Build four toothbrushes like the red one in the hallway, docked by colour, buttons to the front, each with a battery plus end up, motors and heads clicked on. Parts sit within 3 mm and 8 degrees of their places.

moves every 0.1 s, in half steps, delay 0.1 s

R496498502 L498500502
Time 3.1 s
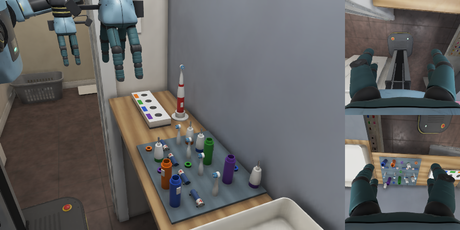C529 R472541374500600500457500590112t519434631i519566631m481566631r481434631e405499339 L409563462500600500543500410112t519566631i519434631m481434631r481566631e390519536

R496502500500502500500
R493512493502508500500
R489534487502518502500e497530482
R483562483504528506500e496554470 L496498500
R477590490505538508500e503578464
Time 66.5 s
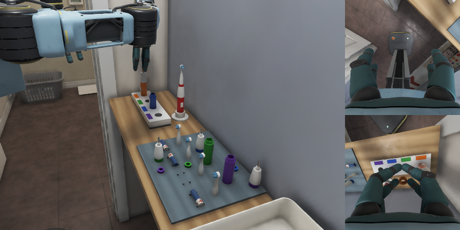C529 R466576488492599491474507596000t519492631i519506631m481518631r481484631e472525419 L411555442500600500583500444112t519566631i519434631m481434631r481566631e358511494

R480504573515494489500
R489518541
R496516520
hold
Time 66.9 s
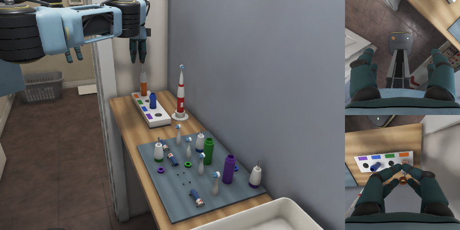C529 R463575500497600497471502596000t519492631i519506631m481518631r481484631e464525425 L411555442500600500583500444112t519566631i519434631m481434631r481566631e357511495

hold
hold
hold
hold
hold
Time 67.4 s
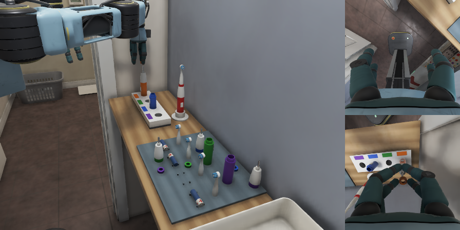C529 R463576501497600498471501596000t519492631i519506631m481518631r481484631e464525425 L411555442500600500583500444112t519566631i519434631m481434631r481566631e357511495

R498500496
R498500494
hold
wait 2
R498504496
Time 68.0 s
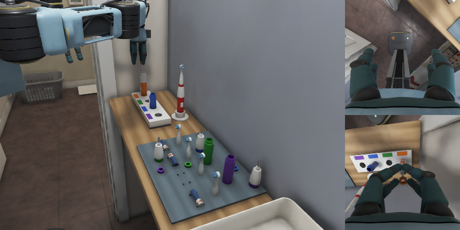C529 R464576501497600498471501596000t519492631i519506631m481518631r481484631e465525425 L411555442500600500583500444112t519566631i519434631m481434631r481566631e357511495

R498510496502500500500
R498516496
R498518498
R498520498
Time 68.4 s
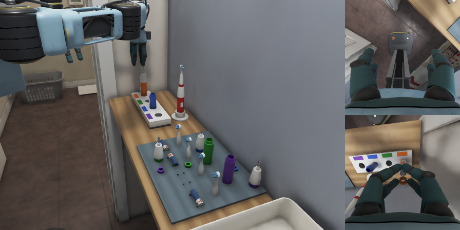C529 R463578500497600499471500596000t519492631i519506631m481518631r481484631e465527424 L411555442500600500583500444112t519566631i519434631m481434631r481566631e357511495

R498524498
R498528498
R498532496
R498528498e496506502
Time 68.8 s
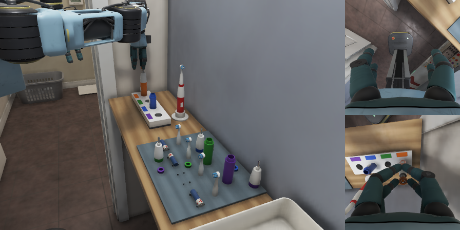C529 R464583500497600499471500596000t519492631i519506631m481518631r481484631e465529424 L411555442500600500583500444112t519566631i519434631m481434631r481566631e357511495

R498522498
hold
hold
hold
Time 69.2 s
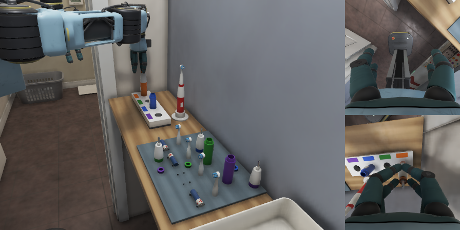C529 R464586501497600499471500596000t519492631i519506631m481518631r481484631e465529424 L411555442500600500583500444112t519566631i519434631m481434631r481566631e357511495

hold
hold
Rm500501500r500499500
hold
hold
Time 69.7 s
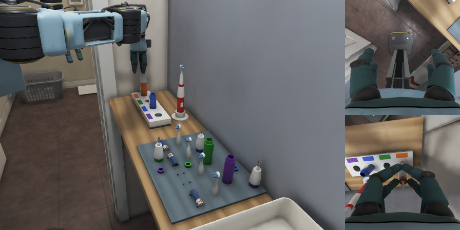C529 R464586501497600499471500596000t519492631i519506631m481519631r481484631e465529424 L411555442500600500583500444112t519566631i519434631m481434631r481566631e357511495

hold
Rm500501500r500499500
hold
hold
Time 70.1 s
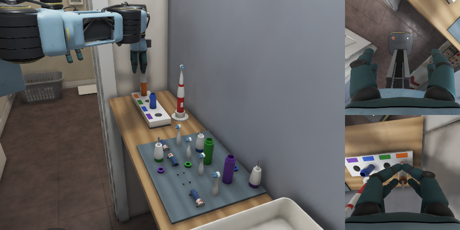C529 R464586501497600499471500596000t519492631i519506631m481520631r481483631e465529424 L411555442500600500583500444112t519566631i519434631m481434631r481566631e357511495

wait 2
R498472496t500488500i500514500m500499500r500498500
R498444496
R503410492
R507398483498500502500
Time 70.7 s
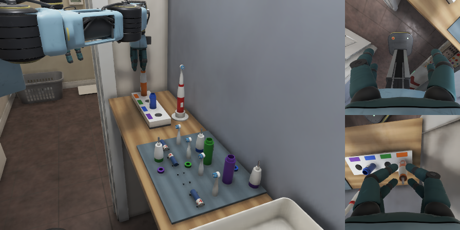C529 R464579500497600499471500596020t519481631i519517632m481519631r481481631e466526424 L411555442500600500583500444112t519566631i519434631m481434631r481566631e357511495

R526424450495496508500
R543464415493494513500
R559500386493492515500e586512411
R564518373491492515500e584518398
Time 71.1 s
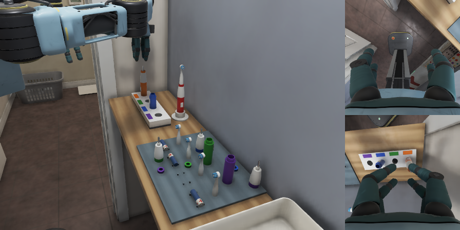C529 R469570491492600497469501595023t519480631i519520632m481519631r481481631e474524416 L411555442500600500583500444112t519566631i519434631m481434631r481566631e357511495

R565526367491494515500e575518392
R561528366491494515500
R557528366491494513500
R557528366493496511500
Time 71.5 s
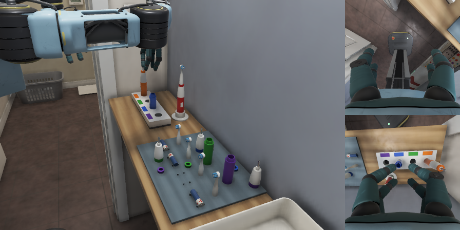C529 R480574470485599492465502594023t519480631i519520632m481519631r481481631e486527398 L411555442500600500583500444112t519566631i519434631m481434631r481566631e357511495

R557530364493496509500
R557528364
R553528362496498506500
R551526364
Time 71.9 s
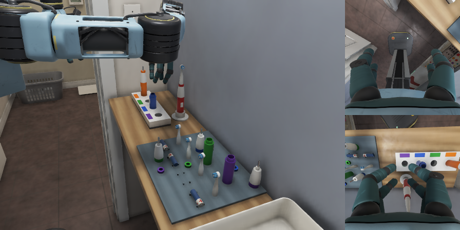C529 R490579449481598490464502593023t519480631i519520632m481519631r481481631e491529378 L412555442500600500583500444112t519566631i519434631m481434631r481566631e357511495

R551526364496500504500
R551526364
R551524362498502500500
R549524362498504496500
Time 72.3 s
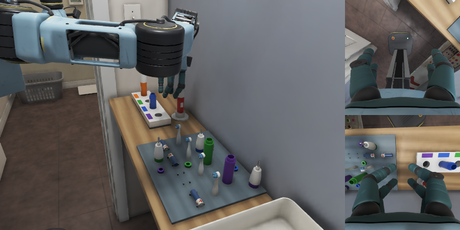C529 R499583428480597489464503593023t519480631i519520632m481519631r481481631e491530359 L411555442500600500583500444112t519566631i519434631m481434631r481566631e357511495

R547522361500504494500
R545522361500504494500
R545522361501504492500
R545520363503506490500
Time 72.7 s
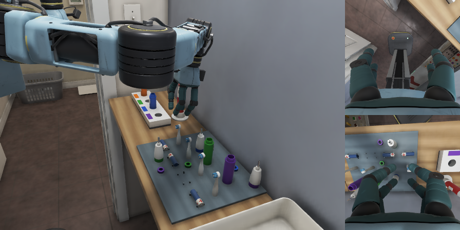C529 R507587407483598491466503594023t519480631i519520632m481519631r481481631e486527341 L411555442500600500583500444112t519566631i519434631m481434631r481566631e357511495

R545520361503508488500
R543518361505508486500e441480411
R543520361505510484500e436480419
R541520363505510484500e434486424
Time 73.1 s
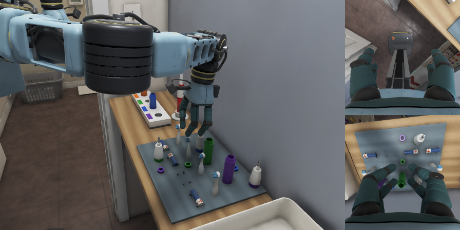C529 R515591385489599494470502596023t519480631i519520632m481519631r481481631e477524326 L411555442500600500583500444112t519566631i519434631m481434631r481566631e357512495

R539520367505512482500
R534522378507510483500
R524528402505508486500
R516530429503506488500
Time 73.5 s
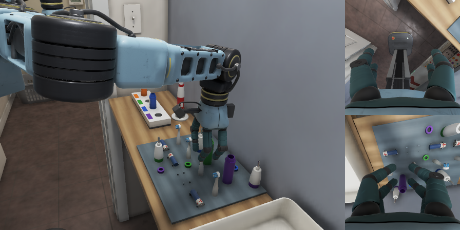C529 R522594366497600499476500597023t519480631i519520632m481519631r481481631e467522317 L411555442500600500583500444112t519566631i519434631m481434631r481566631e357511495

R507524458
hold
R499504492500502498500
R498500498
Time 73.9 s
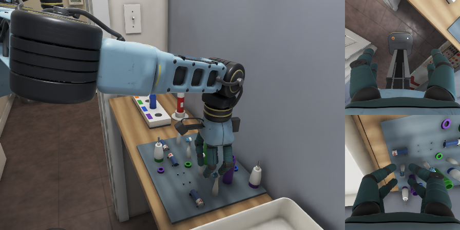C529 R523598361500600499478501597023t519480631i519520632m481519631r481481631e465521315 L411555442500600500583500444112t519566631i519434631m481434631r481566631e357511495

hold
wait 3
R496498504
hold
hold
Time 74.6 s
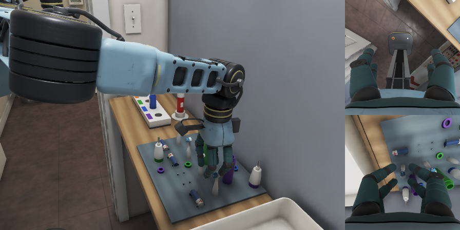C529 R523598361500600500478500598023t519480631i519520632m481519631r481481631e465521315 L411555442500600500583500444112t519566631i519434631m481434631r481566631e357511495

hold
hold
R498512500
R498526498502500500500
R498544498
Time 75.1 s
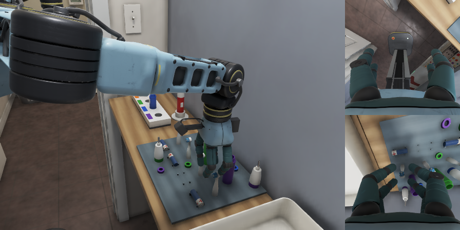C529 R523599361500600500478500598023t519480631i519520632m481519631r481481631e466521316 L411555442500600500583500444112t519566631i519434631m481434631r481566631e357511495

R496552498
R496556498
R496554500
R496544500
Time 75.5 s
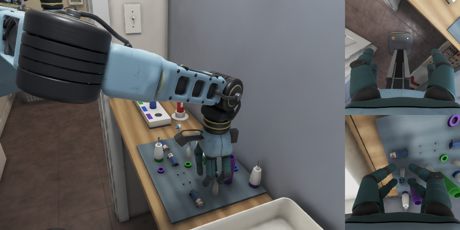C529 R523607361500600500478500598023t519480631i519520632m481519631r481481631e468522317 L411555442500600500583500444112t519566631i519434631m481434631r481566631e357511495

R496532500
R498518500
hold
hold
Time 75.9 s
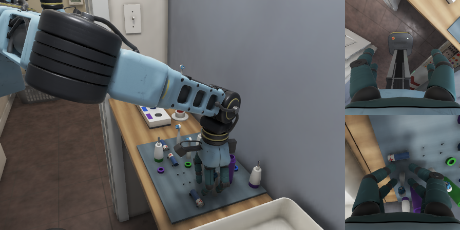C529 R523612361500600500478500598023t519480631i519520632m481519631r481481631e469522319 L411555442500600500583500444112t519566631i519434631m481434631r481566631e357511495

hold
hold
Rm500484496r500515497
Rm500480492r500520492
Rm500481492r500519492
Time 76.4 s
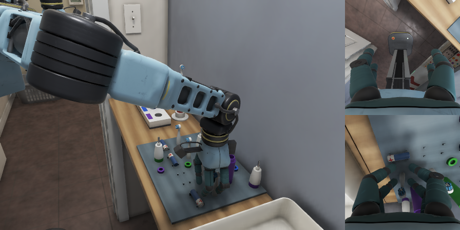C529 R523613361500600500478500598023t519480631i519520632m481513630r481487630e469522319 L411555442500600500583500444112t519566631i519434631m481434631r481566631e357511495

Rm500481491r500519491
Rm500482490r500518490
hold
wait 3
R496472500
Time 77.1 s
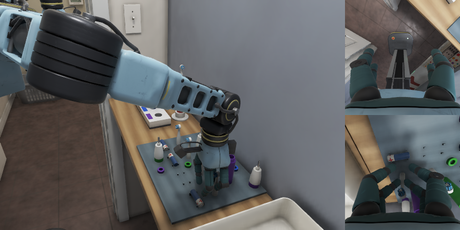C529 R523613361500600500478500598023t519480631i519520632m481510629r481489629e469522319 L411555442500600500583500444112t519566631i519434631m481434631r481566631e357511495

R496444504
R496414526498496502500e493500493
R494398552498492504500
R489398581496488506500
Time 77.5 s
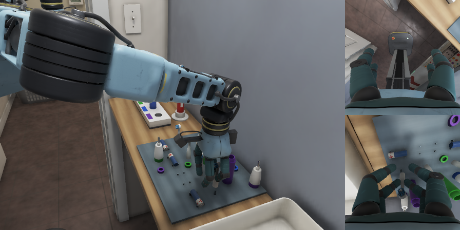C529 R523602364499600500477500597023t519480631i519520632m481510629r481489629e468522317 L411555442500600500583500444112t519566631i519434631m481434631r481566631e357511495

R486408603493486507500
R478422621493486507500
R473432630493486507500
R467442634495486508500
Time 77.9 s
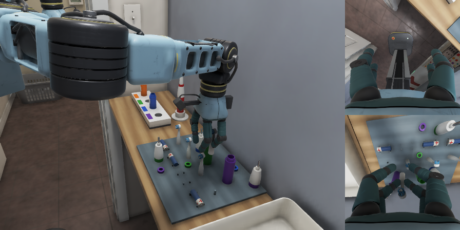C529 R520589381496600496470502595023t519480631i519520632m481510629r481489629e475523324 L412555442500600500583500444112t519566631i519434631m481434631r481566631e357511495

R463450635495486508500
R459456635496488506500
R455460637498490504500
R453464637498492504500
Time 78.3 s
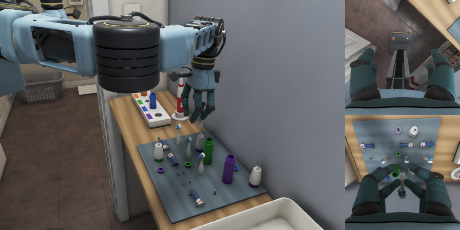C529 R514582403493599493463504593023t519480631i519520632m481510629r481489629e484526338 L411555442500600500583500444112t519566631i519434631m481434631r481566631e357511495

R449466636
R447470634
R445470634e531504615
R443474634e523500616
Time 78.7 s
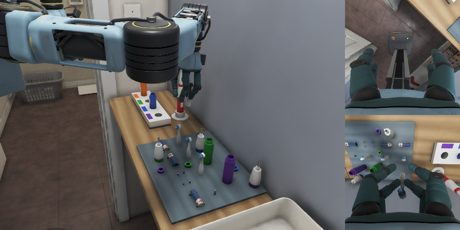C529 R506577424492599492461504592023t519480631i519520632m481510629r481489629e490528355 L411555442500600500583500444112t519566631i519434631m481434631r481566631e357511495

R441474634
R439476634502502498500
R437478631502504498500
R435478631502506496500
